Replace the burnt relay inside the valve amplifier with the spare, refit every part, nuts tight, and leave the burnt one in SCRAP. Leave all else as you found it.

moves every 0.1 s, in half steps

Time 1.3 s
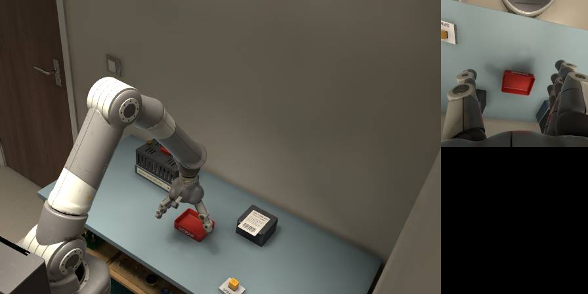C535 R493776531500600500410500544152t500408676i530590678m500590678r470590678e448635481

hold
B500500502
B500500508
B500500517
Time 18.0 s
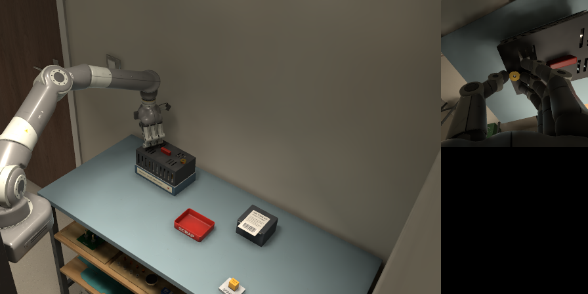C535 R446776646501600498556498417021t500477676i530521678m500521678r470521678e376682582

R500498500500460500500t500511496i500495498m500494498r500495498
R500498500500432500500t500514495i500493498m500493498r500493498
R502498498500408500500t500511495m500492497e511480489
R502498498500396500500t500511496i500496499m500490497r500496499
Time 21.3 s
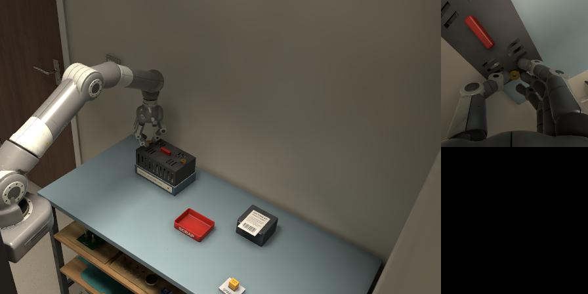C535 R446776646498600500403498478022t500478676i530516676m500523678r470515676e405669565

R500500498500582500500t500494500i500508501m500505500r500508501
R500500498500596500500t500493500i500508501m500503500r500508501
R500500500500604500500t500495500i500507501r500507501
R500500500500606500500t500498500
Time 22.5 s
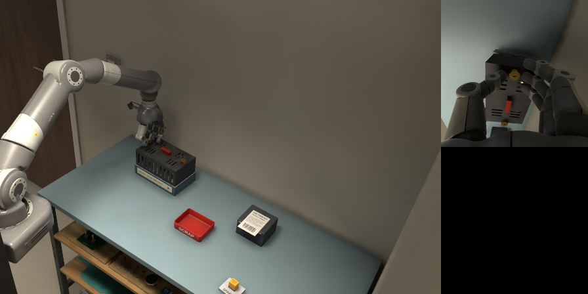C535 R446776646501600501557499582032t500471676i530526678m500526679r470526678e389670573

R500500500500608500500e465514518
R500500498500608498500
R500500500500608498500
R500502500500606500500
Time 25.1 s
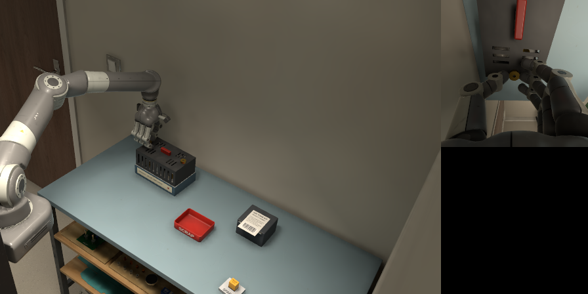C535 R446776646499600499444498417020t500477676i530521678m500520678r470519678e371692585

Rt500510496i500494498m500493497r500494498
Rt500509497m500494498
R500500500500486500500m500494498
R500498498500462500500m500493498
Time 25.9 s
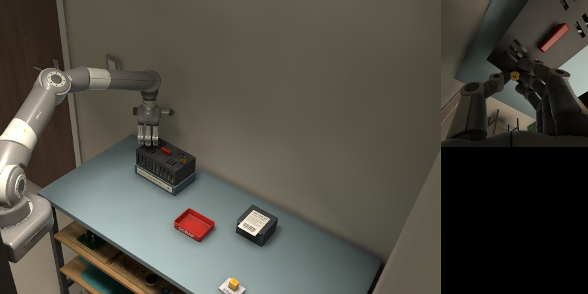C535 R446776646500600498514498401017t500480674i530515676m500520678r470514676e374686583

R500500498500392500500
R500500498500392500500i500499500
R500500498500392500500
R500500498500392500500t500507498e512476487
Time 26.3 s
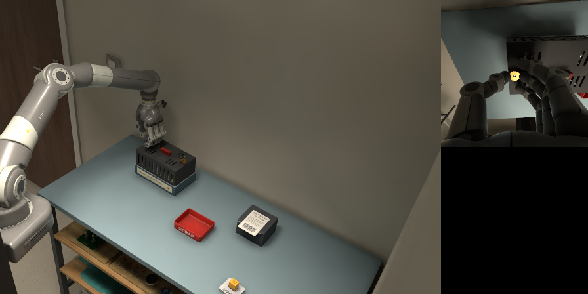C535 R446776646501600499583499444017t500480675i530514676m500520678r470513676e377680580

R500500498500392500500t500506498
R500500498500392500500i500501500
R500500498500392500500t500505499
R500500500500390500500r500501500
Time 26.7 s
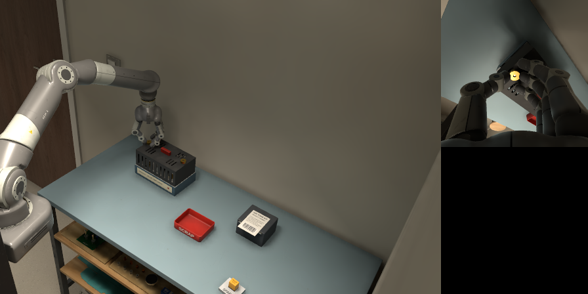C535 R446776645502600500597498524017t500480675i530515676m500520679r470513676e381674577

R500500500500392500500t500504499m500493498
R502500500500392500500i500501501m500494498r500501501
R500502500500392500500t500503499r500501501
R500500500500392500500e526490487
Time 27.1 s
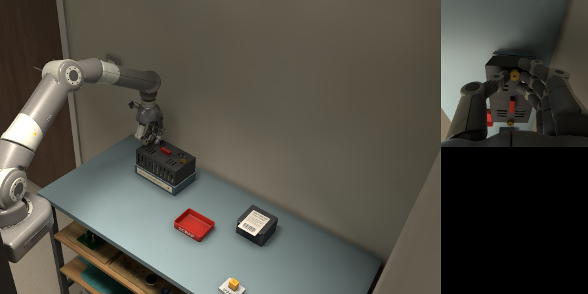C535 R446776645501600502548498588017t500480675i530516677m500520679r470515677e388670573

R500500500500392502500t500502499i500501500m500495498r500501500
R500502500500392500500t500501500
R500500500500392500500i500502500r500501500
R498500500500392500500i500501500m500494498
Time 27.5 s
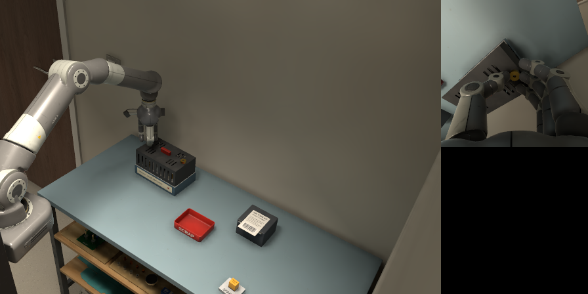C535 R446776645500600502467498595018t500479675i530517677m500520678r470516677e394668570

R500502500500392500500t500504499i500499500m500493498r500499500
R502502500500394502500t500506499
R502502500500396502500t500506498
R500502500500398500500t500505499
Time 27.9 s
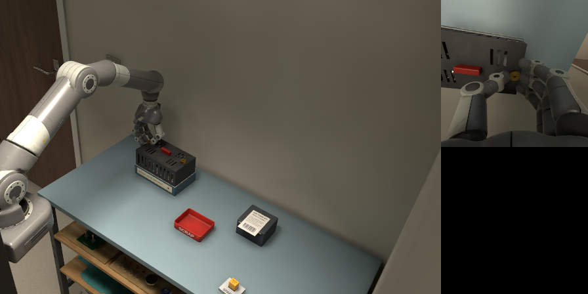C535 R446776645498600501409498542017t500479675i530516677m500520678r470515677e401668567

R500502500500398500500t500502499i500501500m500495499r500501500e515504494
R500502500500402500500t500501500
R500502502500412500500m500496499
R500502500500426500500t500501500i500501501r500501501
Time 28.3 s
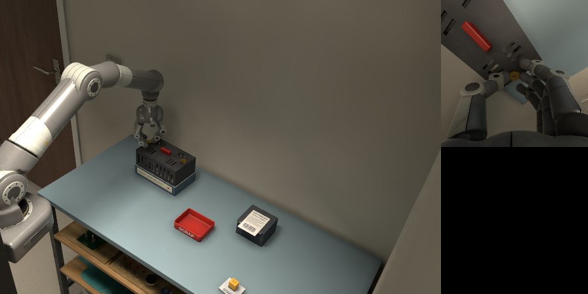C535 R446776645498600500404498473018t500478676i530517677m500520678r470516677e405669565

R500502500500446500500
R500502500500474500500t500501500
Ri500501500m500497499r500501500
Rt500501500
hold
Rt500501500m500498500
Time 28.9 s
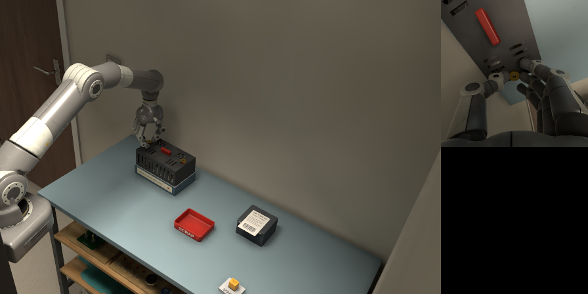C535 R446776645498600499411498455019t500478676i530519678m500520678r470517678e406669564

R500500500500506500500t500501500m500499500
R500498500500518500500t500499500i500501500m500501500r500501500
R500498500500538500500t500497500i500502500m500503500r500502500
R500500500500560500500t500496500i500504500m500504500r500504500
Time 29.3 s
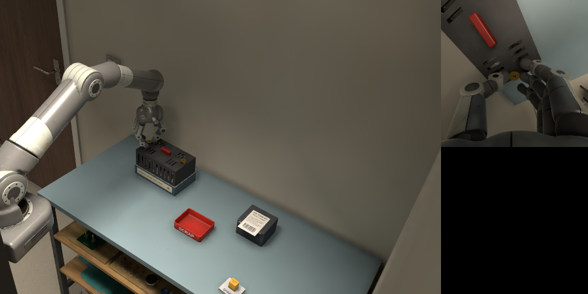C535 R446776645498600500405498469021t500477676i530519678m500521679r470518678e405669565

R500500500500580500500t500494500i500507500m500506500r500508500
R500500500500592500500t500496499m500504499
R498500500500598500500
R500500498500602500500t500499500
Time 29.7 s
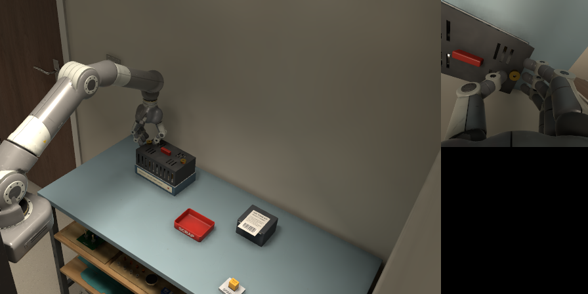C535 R446776646498600501406498535031t500472676i530526678m500526678r470525678e402668566

R500500500500606500500
R500500500500608500500
R500500500500608500500e468502516
R500500500500606500500
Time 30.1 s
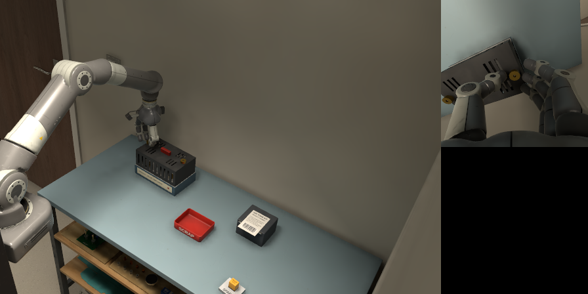C535 R447776645499600502462498593032t500471676i530526678m500526678r470526678e396668569

R498500500500606500500
R500500498500608500500
R500500500500608500500
R498500500500608500500
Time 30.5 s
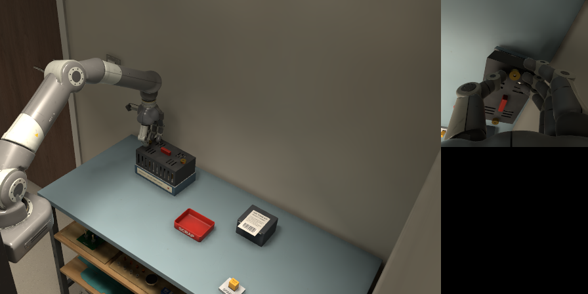C535 R446776645501600502542498591032t500471676i530526678m500526678r470526678e389670572

R498500500500608500500
R500502500500608500500e467520520
R500500500500606500500
R500500502500606500500
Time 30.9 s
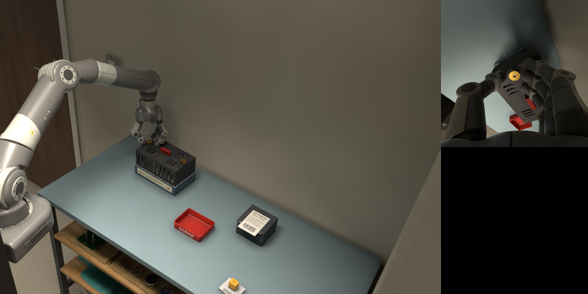C535 R446776645501600501595498530032t500471676i530526678m500526678r470526678e383673576

R500500500500608500500
R500500500500608500500
R500500500500608500500
R500502500500608500500
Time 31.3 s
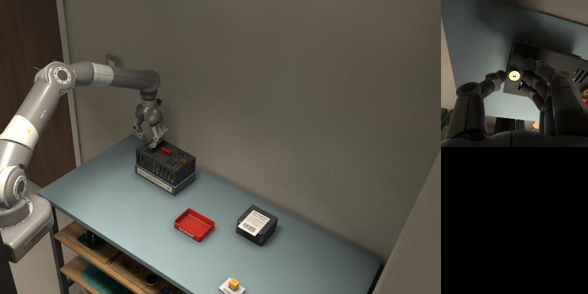C535 R446776646501600499587499450032t500471676i530526678m500526678r470526678e378678580

R502502500500608500500e478534517
R500500500500608500500
R500500500498606500500
R500500500498604500500
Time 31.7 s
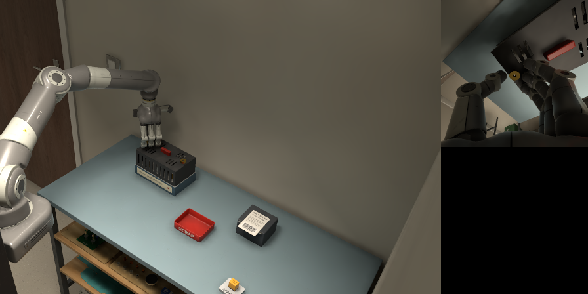C535 R446776646500600498522498402032t500471676i530526678m500526678r470526678e374685583

R502502500500600500500
R500502500500590500500
R500500500500574500500
R500500498500556500500
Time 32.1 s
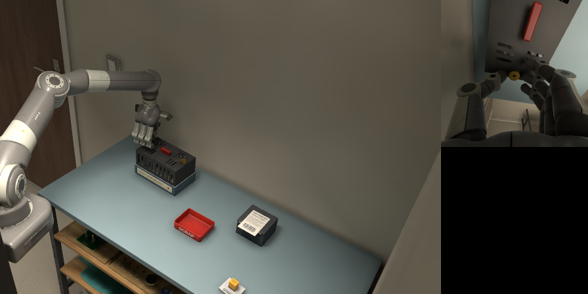C535 R446776646499600498455498411032t500471676i530526678m500526678r470526678e372690585

R502500498500528500500
hold
R500500500500500500500
hold
Rt500505500i500495500m500496500r500495500
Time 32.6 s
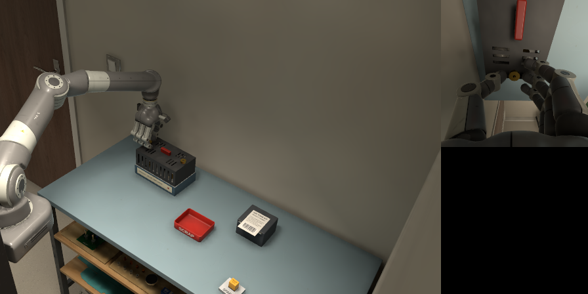C535 R446776646499600498444498417032t500471676i530526678m500526678r470526678e372691585

hold
Rt500505500i500495500m500496500r500495500
Rt500504500i500496500m500496500r500496500
Rt500502499i500499500m500500501r500499500
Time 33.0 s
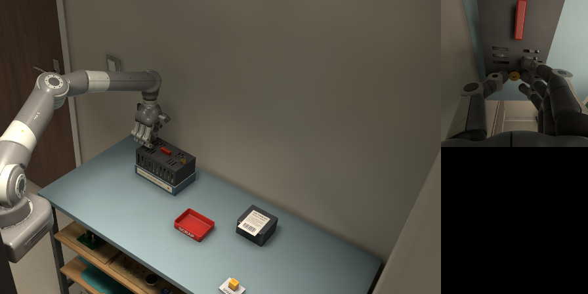C535 R446776646499600498444498417022t500476676i530521678m500522678r470520678e372691585

Rt500505498i500498499m500499499r500499499
R500500500500492500500t500508497i500497499m500497499r500497499
R500500500500470500500t500508497i500497499
R498500498500444500500
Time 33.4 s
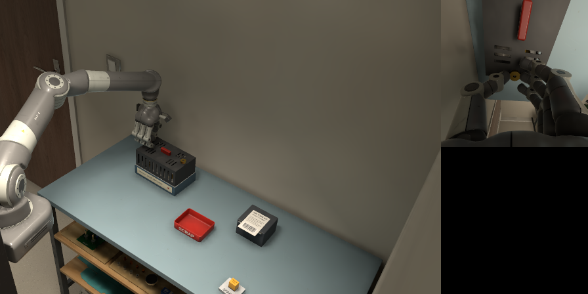C535 R446776646499600498453498412019t500479675i530518677m500521678r470518677e372690585

R498498498500422500500m500497499e503482494
R498498498500408500500t500507498i500498500m500496499r500498500
R498500498500398500500
R498500498500392500500t500508497i500498499m500495498r500498499
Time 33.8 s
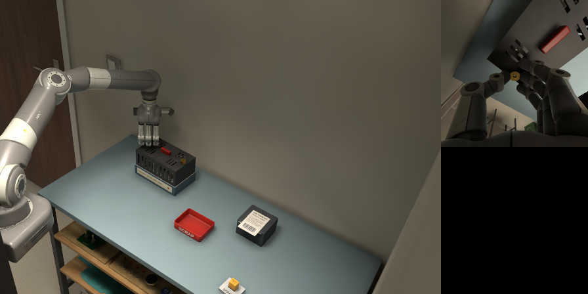C535 R446776646500600498518498402018t500480675i530516677m500521678r470516677e374685583

R501500496500390500500i500498499m500494498r500498499
R501500496500390500500t500508498
R501498496500390500500
R501498496500390500500e514474486
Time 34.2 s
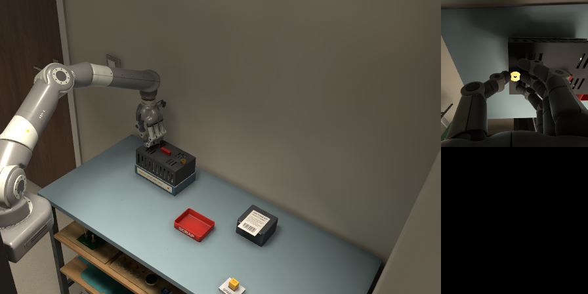C535 R446776646501600499585499447017t500481675i530515676m500521678r470514676e378679580

R503500496500390500500
R503500496500390498500t500506498
R504500497500390498500t500505499i500501501m500494499r500501501
R504500499500390500500t500504499m500495499
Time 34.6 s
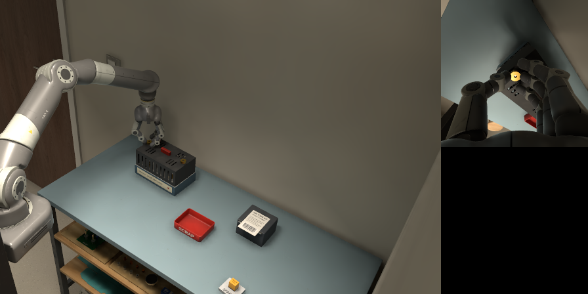C535 R446776645502600501596498527017t500481675i530515676m500522678r470514676e382673576

R504500499500390500500t500503499i500501501m500496499r500501501
R504500499500392500500t500502499i500501500m500497499r500502500
R502500500500392500500t500501499i500502500r500502500
R502502500500390500500t500501500
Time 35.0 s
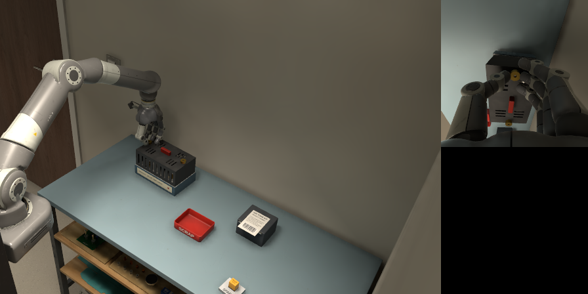C535 R446776645501600502545498589018t500480675i530516677m500521678r470516677e389669572

R502500500500390500500e526496487
R502500500500392500500t500505499i500499500m500496499r500499500
R498500502500392500500t500508497i500497499m500494498r500497499
R498500502500392500500t500507498i500498500m500495499r500498500
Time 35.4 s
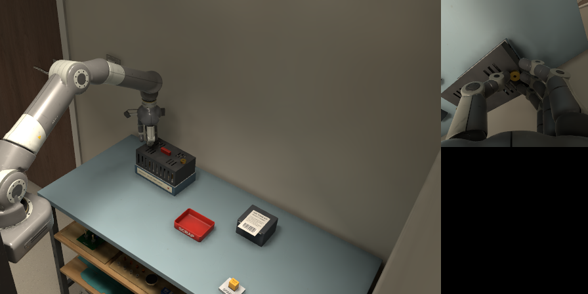C535 R446776645499600502463498593018t500480676i530516677m500521678r470516677e395668569

R500500502500394500500t500506498
R498500502500396500500t500504498i500501500m500496499r500501500
R498500502500396500500t500503499i500501500m500497499r500501500
R498500502500398500500t500501500i500502501r500502501
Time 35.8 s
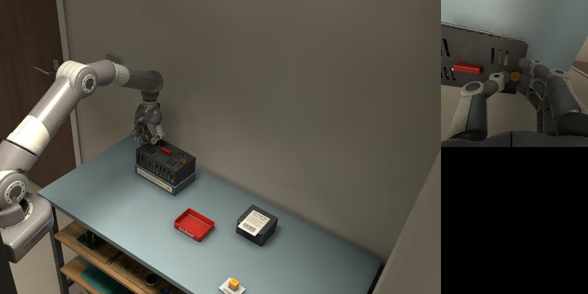C535 R447776645499600501408499538018t500479676i530516677m500521678r470516677e401668566

R498502502500400502500
R498502502500408502500t500503499
R498502500500422500500t500503499
R498500500500440500500m500498500
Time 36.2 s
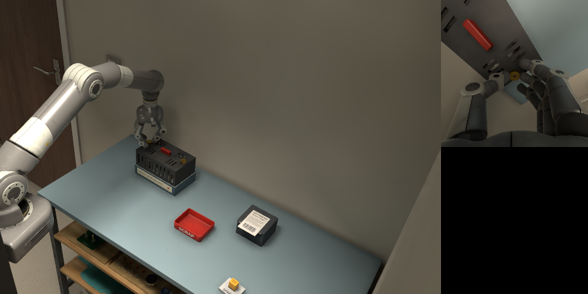C535 R447776646498600500405498470019t500479676i530517678m500521678r470517678e406669564

R498500500500466500500t500502499
Ri500501500m500499500r500501500
hold
Rt500502500
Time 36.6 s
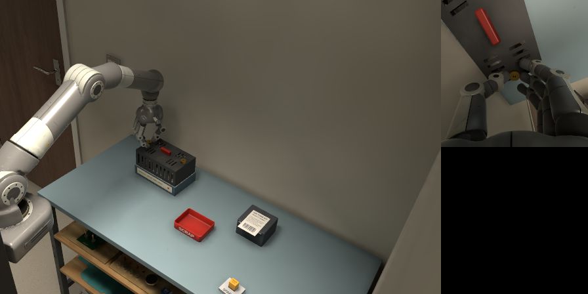C535 R446776646498600499410498456019t500478676i530518678m500521678r470518678e407670564

hold
R500500500500504500500t500501500
R500498500500512500500t500499500m500501500
R500500500500530500500t500498500i500502500m500503500r500502500e487498506
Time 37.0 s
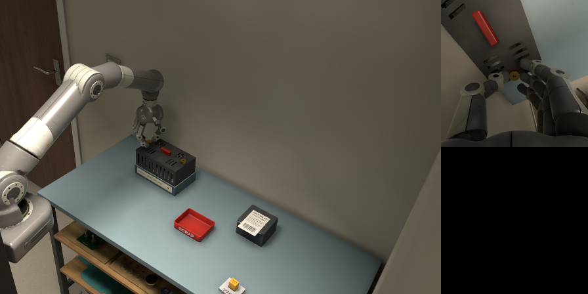C535 R446775646498600500407498463021t500477676i530518678m500521678r470518678e407669564

R500500500500552500500t500496500i500504500m500504500r500504500
R500500500500574500500t500495500i500505500m500505500r500505500
R500500498500588500500i500506500m500503500r500506500
R500500498500596500500
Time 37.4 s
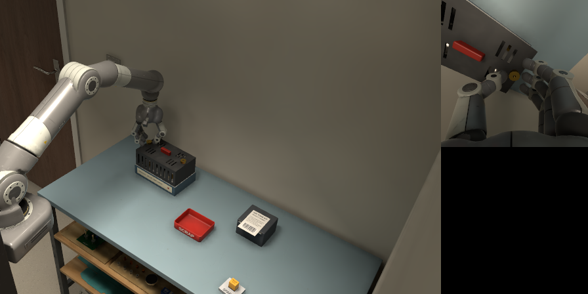C535 R446776645498600501402498520030t500473676i530524678m500526678r470524678e403669566

R500500498500602500500
R500500500500604500500
R500500500500606500500
R500500500500608500500
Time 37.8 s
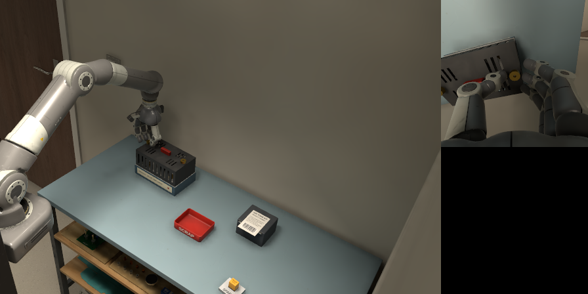C535 R446776646499600502447498585031t500472676i530526678m500526678r470526678e398668568

R498500500500608500500
R498500500500608500500e465504518
R500500498500608500500
R500500500500608500500
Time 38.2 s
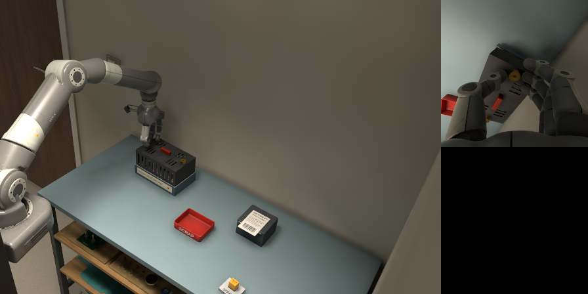C535 R446776645501600502527498596031t500472676i530526678m500526678r470526678e391669571

R500500500500606500500
R500500500500606500500
R500500500500608500500
R500500500500608500500
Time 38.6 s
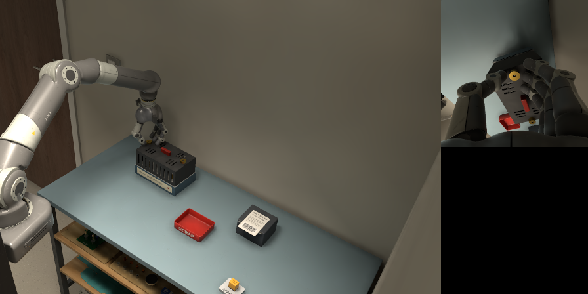C535 R446776645502600501589498545031t500472676i530526678m500526678r470526678e385672575

R500500500500608500500e469522520
R500502500500608500500
R500500502500606500500
R500500500500606500500
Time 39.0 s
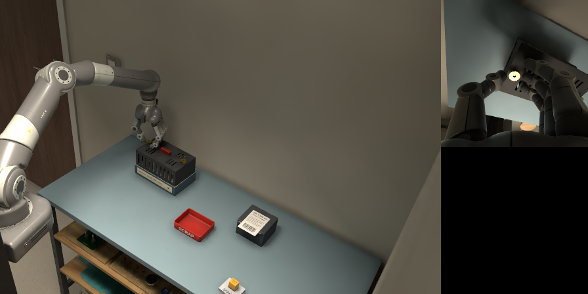C535 R446776646501600499594498465031t500472676i530526678m500526678r470526678e379677579

R500500500500608500500
R500500500500608500500
R500502500500606500500
R500500500500608500500e480534515
